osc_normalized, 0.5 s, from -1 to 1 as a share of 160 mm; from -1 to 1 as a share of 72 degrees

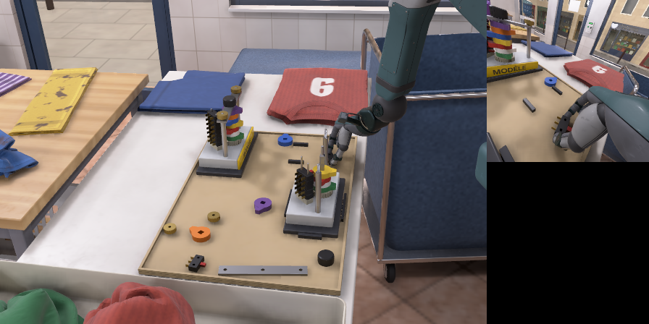R 149 -517 25, 38 -15 -91, -38 -93 0, 20, tips 15 22 124, 15 70 125, 7 43 68. Base. Camera 932 547 805, -38 -77 -52, -88 48 -5

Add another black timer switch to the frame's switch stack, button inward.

[0.111, 0.100, 0.616, 0.001, 0.000, 0.030, 0.89, 0.004, -0.032, 0.010, -0.003, 0.036, 0.010, 0.000, 0.007, -0.015, 0.000, 0.000, 0.000]
